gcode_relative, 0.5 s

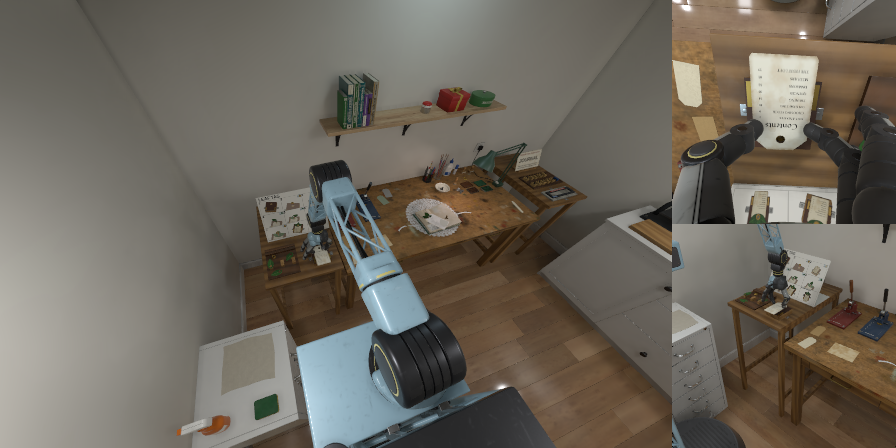R 784 41 924, 1 -1 -100, 0 100 -1, 54, tips 0 -40 176, 30 100 174, 0 37 178, -30 100 174. Base. Camera 15 180 2044, 63 -20 -75, -30 -95 0

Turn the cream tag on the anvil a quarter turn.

G91 G1 X3.2 Y0.0 Z-7.5 A0.0 B0.0 C0.0 S39.3
